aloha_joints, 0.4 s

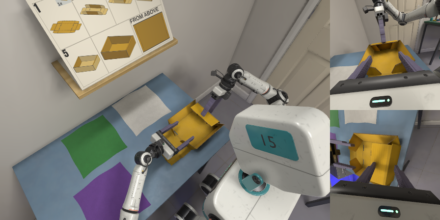R joints 51 67 -27 114 -73 98 50, 394 -255 71, 5 48 -87, -9 -87 -49, 70. L joints 56 38 -60 107 -61 45 -53, 409 -75 80, -9 -96 -25, -100 9 0, 100. Torso joints 192. Base. Camera 183 332 969, 36 -41 -84, -73 -69 2
[0.978, 0.660, -1.053, 1.873, -1.069, 0.789, -0.920, 0.78, 0.891, 1.169, -0.463, 1.983, -1.266, 1.718, 0.879, 0.54, 0.192, 0.000, 0.000, 0.000]

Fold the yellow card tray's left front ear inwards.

[0.972, 0.655, -1.056, 1.867, -1.071, 0.789, -0.927, 0.78, 0.889, 1.167, -0.467, 1.982, -1.267, 1.721, 0.876, 0.54, 0.192, 0.000, 0.000, 0.000]
